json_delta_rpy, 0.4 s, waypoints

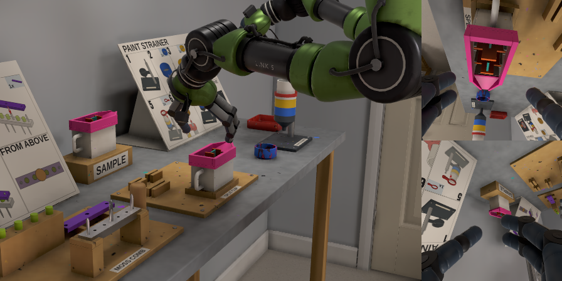R 607 -286 250, 39 69 -62, -87 49 0, 22, tips 0 -20 145, 12 19 147, -12 19 146. L 463 27 138, 6 -57 -82, 99 12 -1, 80, tips 0 49 145, 12 -49 147, -12 -48 146. Camera -154 1020 435, 50 -82 -26, -85 -53 1

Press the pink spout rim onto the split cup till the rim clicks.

{"right": {"position": {"x": -0.1, "y": 0.4, "z": 0.0}, "rotation": {"roll": 0.0, "pitch": -0.3, "yaw": 0.0}, "thumb": {"thumb_x": 0.0, "thumb_y": -0.2, "thumb_z": 0.1}, "index": {"index_x": 0.0, "index_y": 0.5, "index_z": -0.6}, "middle": {"middle_x": 0.0, "middle_y": 0.7, "middle_z": 0.1}}, "left": {"position": {"x": 28.8, "y": 82.2, "z": 55.2}, "rotation": {"roll": -14.9, "pitch": -1.8, "yaw": 15.1}, "grip": 0.66, "thumb": {"thumb_x": 0.0, "thumb_y": 1.0, "thumb_z": 1.0}, "index": {"index_x": 0.0, "index_y": -1.1, "index_z": -0.1}, "middle": {"middle_x": 0.0, "middle_y": -0.7, "middle_z": -0.1}}}
